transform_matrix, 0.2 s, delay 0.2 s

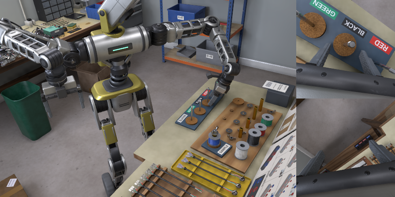R 352 -305 291, 0 0 -100, 0 100 0, 110. L 262 418 40, -27 -32 -91, -76 65 0, 72. Base. Camera 1229 -304 868, -77 29 -56, 39 92 -7
right matrix: -1.000 0.000 0.000 0.352 0.000 1.000 0.000 -0.305 0.000 0.000 -1.000 0.291; gripper: 0.110
left matrix: -0.587 -0.763 -0.270 0.262 -0.695 0.646 -0.316 0.418 0.416 0.002 -0.909 0.040; gripper: 0.072
base: 0.000 0.000 0.000

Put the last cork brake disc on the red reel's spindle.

left matrix: -0.589 -0.763 -0.265 0.304 -0.696 0.646 -0.313 0.496 0.410 0.000 -0.912 0.057
